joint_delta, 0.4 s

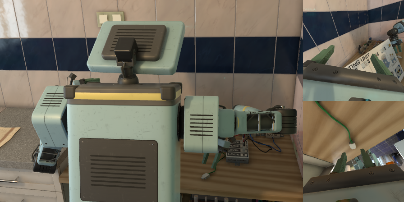R joints 85 61 -92 107 -76 76 79, 340 -262 63, -39 31 -87, -62 -78 0, 42. L joints 37 28 13 115 -89 71 -59, 506 252 347, 56 -83 -7, -77 -49 -40, 110. Torso joints 474. Base. Camera -1038 -292 956, 90 18 -39, 17 -98 -6

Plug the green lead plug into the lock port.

R490495496495492490498489 B500500500
